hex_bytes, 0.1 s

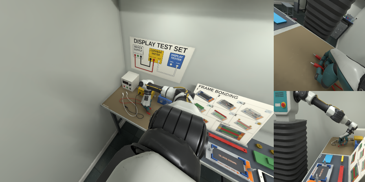R 105 693 448, 19 98 -7, -38 1 -92, 0, tips 18 36 105, 19 56 107, 6 45 63, -10 42 56, -22 41 51. Base. Head -55 46. Camera 706, 0 72 69, 100 0 0

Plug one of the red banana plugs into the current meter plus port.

7A17D47CC8E57696F7FFF800800800800800800800800800800800800800800800800800800800800
